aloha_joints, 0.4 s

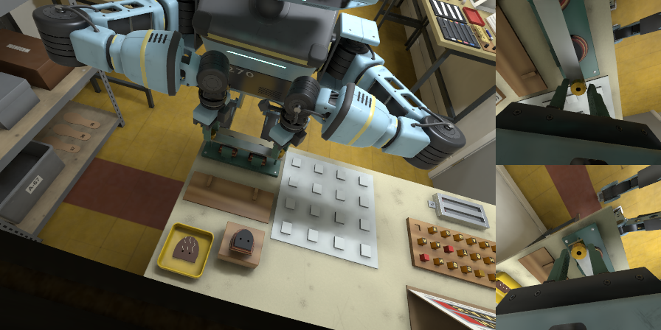R joints 132 27 -92 130 -82 86 26, 344 -73 81, 0 0 -100, -97 23 0, 36. L joints 126 40 -86 137 97 -94 -24, 342 138 80, 0 2 -100, -86 52 1, 35. Torso joints 327. Base. Camera 794 61 650, -55 0 -84, -23 96 15
[2.196, 0.694, -1.496, 2.390, 1.685, -1.633, -0.414, 0.32, 2.312, 0.477, -1.611, 2.276, -1.426, 1.503, 0.455, 0.32, 0.327, 0.000, 0.000, 0.000]

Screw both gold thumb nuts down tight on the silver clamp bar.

[2.240, 0.694, -1.526, 2.388, 1.706, -1.609, 0.551, 0.32, 2.271, 0.476, -1.558, 2.275, -1.431, 1.556, -0.497, 0.32, 0.323, 0.000, 0.000, 0.000]
